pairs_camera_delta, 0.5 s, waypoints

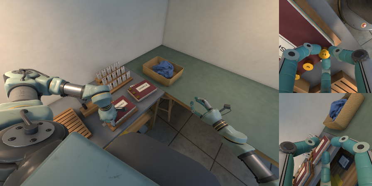R 333 47 632, -39 -68 63, 10 64 76, 26, tips 0 -21 146, 18 10 146, -18 11 146. L -164 164 630, -1 66 75, 54 63 -56, 15, tips 0 14 145, 16 -8 145, -12 -6 145. Base. Head 28 48. Camera 646, 0 -66 -75

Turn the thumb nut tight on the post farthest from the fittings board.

R: position x=+0 y=+0 z=+0 grip=+1 thumb thumb_x=+0 thumb_y=-1 thumb_z=-1 index index_x=+0 index_y=+0 index_z=+0 middle middle_x=+0 middle_y=+0 middle_z=+0 | L: position x=+2 y=-1 z=+2 rotation rx=-0.2 ry=+8.2 rz=+8.7 grip=-15 thumb thumb_x=-1 thumb_y=-20 thumb_z=-12 index index_x=-25 index_y=+19 index_z=-19 middle middle_x=+30 middle_y=+5 middle_z=-19 | base forward=+0 left=+0 turn_left=+0.0 | head pan=-0.1 tilt=+0.0
